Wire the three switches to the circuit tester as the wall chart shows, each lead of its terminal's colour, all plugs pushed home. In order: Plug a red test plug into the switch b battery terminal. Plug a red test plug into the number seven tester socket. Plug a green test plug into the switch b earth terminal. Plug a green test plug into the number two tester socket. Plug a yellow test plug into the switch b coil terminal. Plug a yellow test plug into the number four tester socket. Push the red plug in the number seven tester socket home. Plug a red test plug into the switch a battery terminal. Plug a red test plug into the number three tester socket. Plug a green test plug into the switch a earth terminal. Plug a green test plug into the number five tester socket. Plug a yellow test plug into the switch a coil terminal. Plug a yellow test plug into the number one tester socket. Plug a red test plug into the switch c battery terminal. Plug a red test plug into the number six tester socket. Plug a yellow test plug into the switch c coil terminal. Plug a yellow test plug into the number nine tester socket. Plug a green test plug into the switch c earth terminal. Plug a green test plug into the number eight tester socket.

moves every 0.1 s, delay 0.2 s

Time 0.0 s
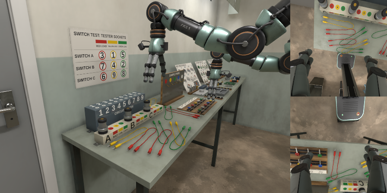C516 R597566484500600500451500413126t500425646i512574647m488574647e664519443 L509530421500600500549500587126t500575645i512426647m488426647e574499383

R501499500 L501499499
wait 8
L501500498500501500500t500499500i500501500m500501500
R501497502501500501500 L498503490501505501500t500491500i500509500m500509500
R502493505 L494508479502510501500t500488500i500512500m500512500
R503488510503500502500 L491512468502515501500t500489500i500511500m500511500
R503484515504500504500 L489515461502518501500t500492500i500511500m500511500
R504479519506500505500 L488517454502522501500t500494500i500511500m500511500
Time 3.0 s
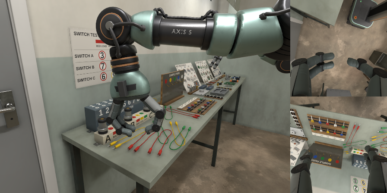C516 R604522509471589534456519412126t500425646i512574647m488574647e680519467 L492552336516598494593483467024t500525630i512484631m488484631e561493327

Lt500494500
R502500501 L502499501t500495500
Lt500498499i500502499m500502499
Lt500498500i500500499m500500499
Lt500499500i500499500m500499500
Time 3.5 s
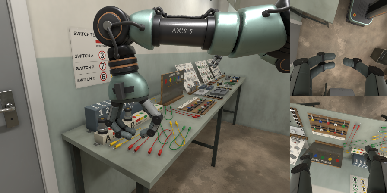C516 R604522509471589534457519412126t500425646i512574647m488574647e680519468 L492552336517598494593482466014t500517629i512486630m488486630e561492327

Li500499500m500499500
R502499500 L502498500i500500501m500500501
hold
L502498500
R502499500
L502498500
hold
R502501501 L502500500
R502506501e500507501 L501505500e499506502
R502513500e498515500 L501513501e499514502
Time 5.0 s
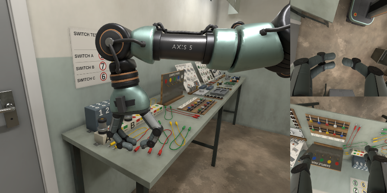C516 R605532509471590534457519412126t500425646i512574647m488574647e681529467 L492562336517598494593482467014t500516630i512485631m488485631e562502327

R502519501e498521501 L502519500e499521501
R501519500e499521500 L501519500e499520502
R501519500e498521500 L501519500e499520502
R501519500e498521500 L501519501e499521501
R501519500e499521500 L502519500e499521501
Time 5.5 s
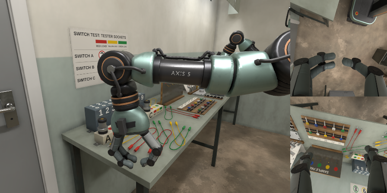C516 R605544509471589534457519412126t500425646i512574647m488574647e681540467 L492574336517598494593482467014t500516630i512485631m488485631e562513327

R502519500e499520500 L502518500e499520501
R502516500e497521502 L502514500e499520500
R501507501e495514504 L501506500e499513500
Re497506502 L501501500
hold
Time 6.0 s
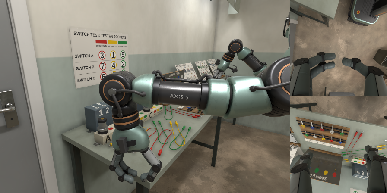C516 R605553509471589534457519412126t500425646i512574647m488574647e680550468 L493582336517598494593482466014t500516630i512485631m488485631e562523326

R502500500
hold
hold
B502497499
B509489495
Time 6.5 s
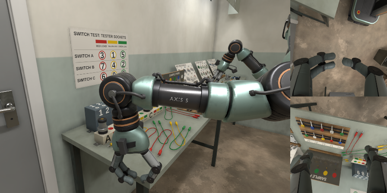C516 R605553509471589534457519412126t500425646i512574647m488574647e680550468 L493582336516598494593482467014t500516630i512485631m488485631e562523326

B518478490
B526468486
B532459483
B535454481
B537451479
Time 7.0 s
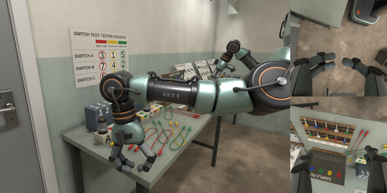C516 R607553527472589535453519414126t500425646i512574647m488574647e681549484 L488583358516598494591483463014t500516630i512485631m488485631e557523347

B538451479
B536454480
B531460482
B524469486
B517479491
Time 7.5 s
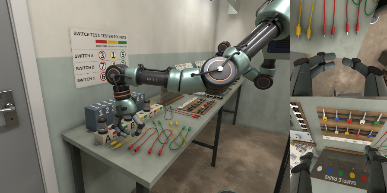C516 R612553560475590537448519417126t500425646i512574647m488574647e684550513 L482583400516598492588482457014t500516630i512485631m488485631e550523386

B509489495
hold
hold
hold
hold
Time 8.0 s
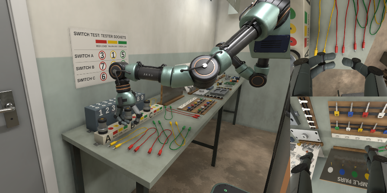C516 R615553571475589537445519418126t500425646i512574647m488574647e685550520 L481582414516598492587482455014t500516630i512485631m488485631e548523394

hold
hold
hold
hold
hold
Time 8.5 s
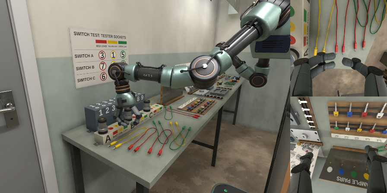C516 R615553571476590537445519418126t500425646i512574647m488574647e685550520 L481583414516598492587482455014t500516630i512485631m488485631e548523395

L501511499
L500523500
L500528500
L500526500
L501520499
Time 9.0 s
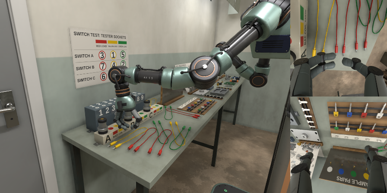C516 R615553571476589537445519418126t500425646i512574647m488574647e685550520 L481589413516598492587482455014t500516630i512485631m488485631e548524398

L501514499
L501506499
hold
hold
hold
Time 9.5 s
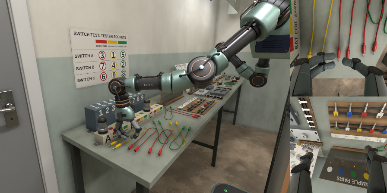C516 R615553570476589537445519418126t500425646i512574647m488574647e685550520 L480597413516598492587482455014t500516630i512485631m488485631e548524401

hold
L503508499
L504516498
L505519498
L504516499
L504512499
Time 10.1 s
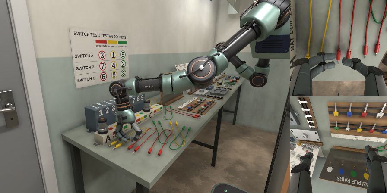C516 R615553571476589537445519418126t500425646i512574647m488574647e685550520 L481603412516598492587482455014t500516630i512485631m488485631e548524402

L502507499
L502504499
hold
L502500500
hold
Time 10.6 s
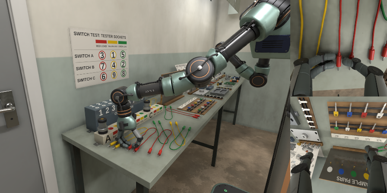C516 R615553571476589537445519418126t500425646i512574647m488574647e685550520 L482608412516598492587482455014t500516630i512485631m488485631e547524404

hold
hold
L502499501
hold
Lm500499500
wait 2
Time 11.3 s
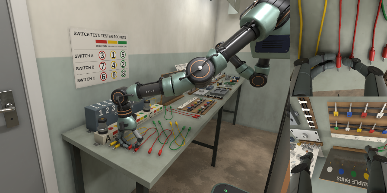C516 R615553571476589537445519418126t500425646i512574647m488574647e685550520 L482608412516598492587483455014t500516630i512485631m488485631e548525404

Li500499500m500499500
hold
Lt500496500i500504500m500504500
Lt500495500i500505500m500505500
Lt500495500i500505500m500505500
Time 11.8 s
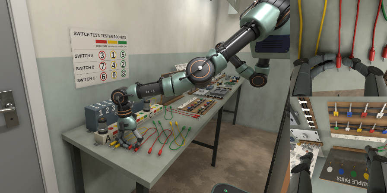C516 R615553571476589537445519418126t500425646i512574647m488574647e685550520 L482608412516598492587483455012t500515630i512486631m488485631e548525404

Lt500499500i500505500m500505500
Lt500500499i500501499m500501499
Lt500498497i500502498m500502498
Lt500495496i500503497m500502497
Li500503498m500503498
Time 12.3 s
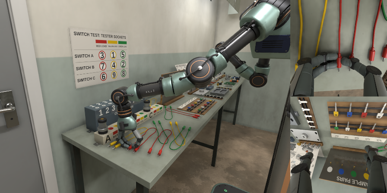C516 R615553571476589537445519418126t500425646i512574647m488574647e685550520 L482608412516598492587482455006t500513630i512490631m488489631e548525404

Lt500495498i500504499
hold
Li500504498
L501497500m500504499
L501494500
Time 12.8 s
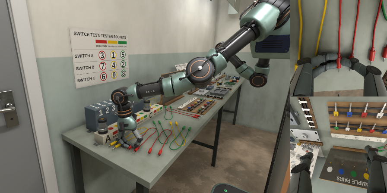C516 R615553571476589537445519418126t500425646i512574647m488574647e685550520 L482608412516598492587482455005t500512629i512490631m488489630e548525404

L501491500
L502489500
L502486499
L501485499
L501489500
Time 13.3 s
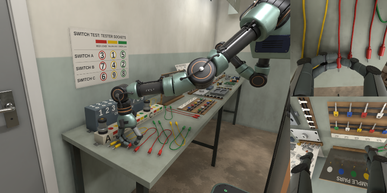C516 R615553571476589537445519418126t500425646i512574647m488574647e685550520 L482604412515598492587483455005t500512629i512490631m488490630e549526401

hold
hold
L501498500
L501496500500499500500t500494497i500506497m500505498
L501485502502498501500t500489493i500509494m500509495
L501473505505497503500t500486490i500513492m500512493
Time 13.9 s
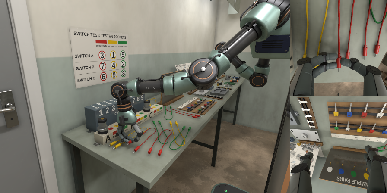C516 R615553571476589537445519418126t500425646i512574647m488574647e685550520 L482601412516598492587482455005t500512629i512490631m488490630e549526400

L502467510511494505500
L503465516517490507500t500485490
L504471522522487509500
L505479526526485510500
L507486528528484511500
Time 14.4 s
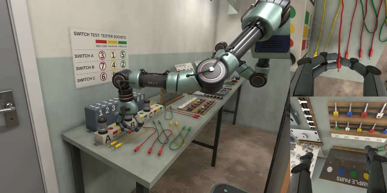C516 R615553570476589537446519418126t500425646i512574647m488574647e685550520 L482587418507599512593498463004t500512629i512490630m488490630e555525382

L508490529528483511500
L509494529528483510500
L509496528528483511500
L509496526527483511500
L511495526527482511500
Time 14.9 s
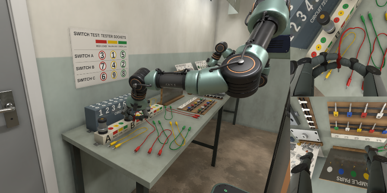C516 R615553570476589537445519418126t500425646i512574647m488574647e685550520 L486581434480581554597525497004t500511629i512490631m488490630e567520362

L512495524526481512500
L513495522525481512500
L513494517521482511500
L511493513517483509500
L512493514516482509500
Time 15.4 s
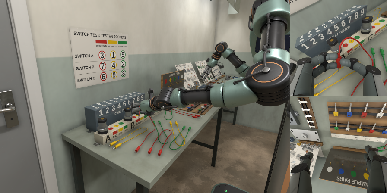C516 R615553570476589537445519418126t500425646i512574647m488574647e684550520 L491578447446543572584534543004t500511629i512490631m488490630e584529360

L513492514516478509500
L515489516516475509500
L517487520516473507500
L514487525517472504500
L504495532517473501500
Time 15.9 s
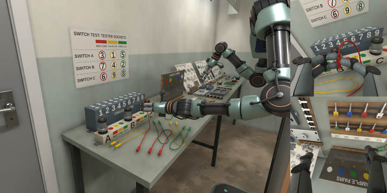C516 R615553570476589538445519418126t500425646i512574647m488574647e684550520 L496574454416513552554526580004t500511629i512490631m488490630e608545379

L493506535515477500500
L478518528510486499500
L468526518506493500500
L467526507
L474522502
